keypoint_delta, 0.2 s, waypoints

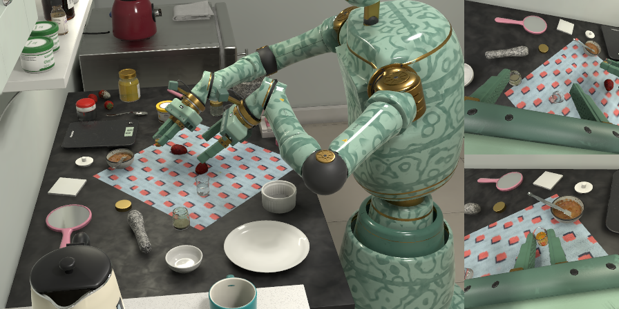R -234 933 1740, -70 56 -45, -54 0 84, 20. L -93 830 1503, -76 65 5, 7 0 100, 101. Base. Camera 1016, -2 49 87, 100 3 0

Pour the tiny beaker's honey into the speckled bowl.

R470499501483498521495498516 B500500500
